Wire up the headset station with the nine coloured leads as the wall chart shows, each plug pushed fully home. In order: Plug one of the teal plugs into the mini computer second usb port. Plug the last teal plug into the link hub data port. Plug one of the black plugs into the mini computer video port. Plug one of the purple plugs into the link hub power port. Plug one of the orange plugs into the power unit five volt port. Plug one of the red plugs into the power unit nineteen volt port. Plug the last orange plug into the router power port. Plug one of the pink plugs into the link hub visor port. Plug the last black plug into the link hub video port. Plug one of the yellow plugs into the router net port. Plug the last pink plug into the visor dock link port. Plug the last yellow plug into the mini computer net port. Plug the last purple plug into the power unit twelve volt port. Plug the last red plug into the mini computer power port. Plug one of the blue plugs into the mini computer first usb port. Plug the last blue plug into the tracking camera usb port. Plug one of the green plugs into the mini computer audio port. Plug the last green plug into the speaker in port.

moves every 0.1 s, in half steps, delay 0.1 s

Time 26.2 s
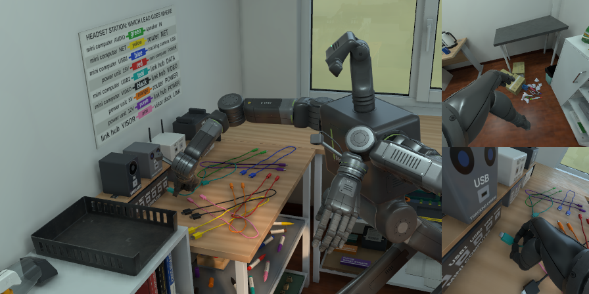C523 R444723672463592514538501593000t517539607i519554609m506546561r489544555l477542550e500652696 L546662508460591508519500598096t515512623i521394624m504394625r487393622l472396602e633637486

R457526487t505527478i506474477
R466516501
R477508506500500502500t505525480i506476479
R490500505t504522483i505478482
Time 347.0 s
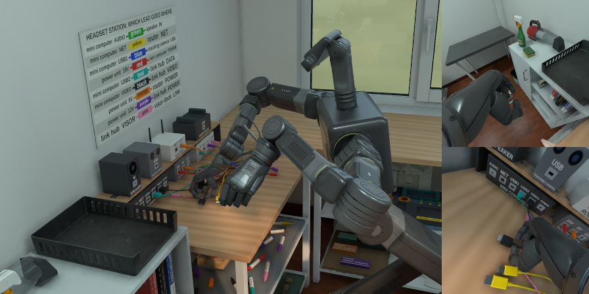C523 R470728675495599484404500527005t518532606i518562608m506543574r490540566l479540559e530647740 L495662547466591523557500582006t517469607i518438608m506457574r490460566l478461560e565638491

hold
hold
R502504502500494500500
R502510502500488500500
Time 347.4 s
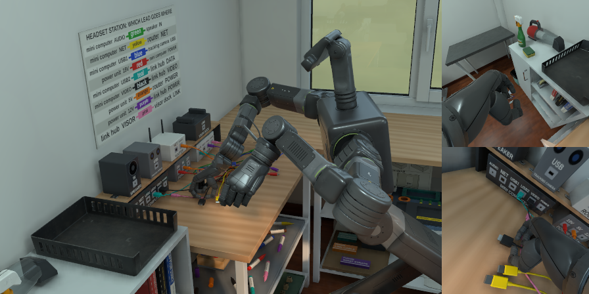C523 R470728675495599484404500527006t517532606i518562608m506543574r490540566l479540559e530647740 L495662547466591523557500582006t517469607i518438608m506457574r490460566l478461560e565638491

R502512504500488500500
R500510502t500500501
hold
hold
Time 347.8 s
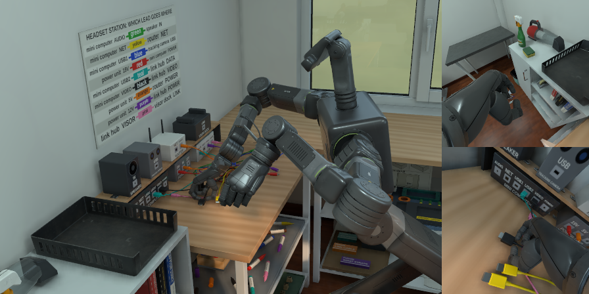C523 R470730675497599483402500521006t517532606i518562608m506543574r490540566l479540559e531648740 L495662547466591523557500582006t517469607i518438608m506457574r490460566l478461560e565638491

hold
R502498500t500505500i500495500
hold
hold
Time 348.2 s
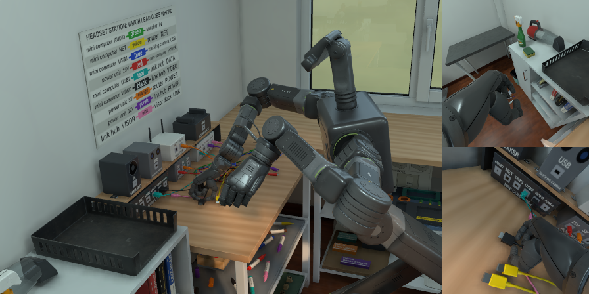C523 R470730675496599483402500521003t517534607i518560608m506543574r490540566l479540559e531648740 L495662547466591523557500582006t517469607i518438608m506457574r490460566l478461560e565638491

Ri501495500
Ri501495500
Rt500501500i501495500
Rt501502497i501495497
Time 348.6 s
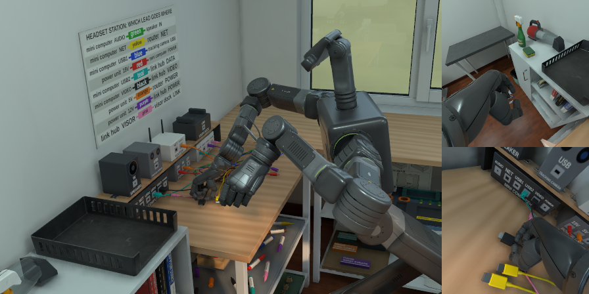C523 R470730675496599483402500521000t517537607i519556608m506543574r490540566l479540559e531648740 L495662547466591523557500582006t517469607i518438608m506457574r490460566l478461560e565638491

Rt502516490i503484489m500500498r500501498l500500498
Rt504526481i506476480m501500497r500500497
Rt504528479i506475478l501500497
Rm500500497r500500497
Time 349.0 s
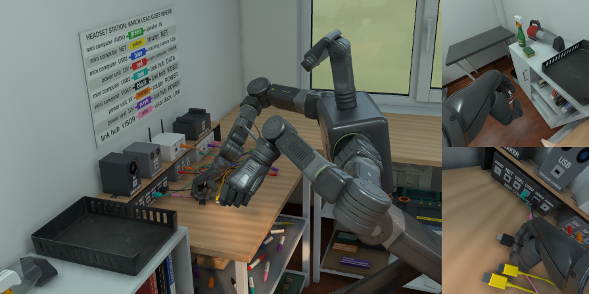C523 R470730675496599483402500521000t518539605i519553607m506543572r490540563l479540558e531648740 L495662547466591523557500582006t517469607i518438608m506457574r490460566l478461560e565638491

Rm500500497r500500497l501501498
Ri506475479m500500497l500500498
Rm500500497r500500497l500500498
hold
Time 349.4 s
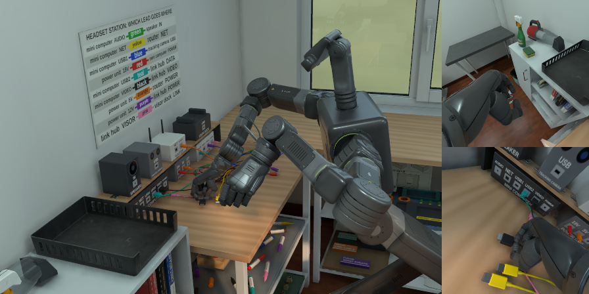C523 R470730675496599483402500521000t517540605i519553607m507543568r491540561l479540555e531648740 L495662547466591523557500582006t517469607i518438608m506457574r490460566l478461560e565638491

Rt505526479i506474477m500500497r500501497l500501498
R502492500
R502484500
R502474500m500501498r499501499l500501498e502480502
